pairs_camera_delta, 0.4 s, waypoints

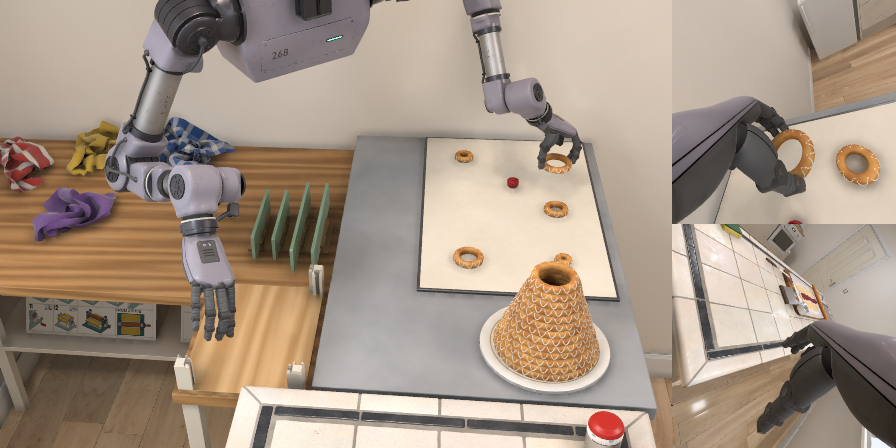R -220 154 1500, -22 87 44, 53 49 -70, 96, tips 15 -12 123, 26 105 124, 5 106 125, -16 106 122, -40 102 103. L 550 -157 2139, 3 81 59, -94 22 -26, 69, tips 15 -3 125, 24 -86 125, 5 -88 125, -12 -43 56, -28 -40 51. Base. Camera 1253, -3 -81 -59

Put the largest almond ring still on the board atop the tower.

R: position x=+0 y=+0 z=+0 thumb thumb_x=+0 thumb_y=+0 thumb_z=+0 index index_x=+0 index_y=+0 index_z=+0 middle middle_x=+0 middle_y=+0 middle_z=+0 ring ring_x=+0 ring_y=+0 ring_z=+0 | L: position x=-20 y=+51 z=-134 rotation rx=+0.7 ry=+20.5 rz=+15.0 grip=-14 thumb thumb_x=+0 thumb_y=-11 thumb_z=+1 index index_x=-1 index_y=+8 index_z=+0 middle middle_x=+0 middle_y=+5 middle_z=+0 ring ring_x=+0 ring_y=+0 ring_z=+0 little little_x=+0 little_y=+1 little_z=+1 | base forward=+0 left=+0 turn_left=+0.0
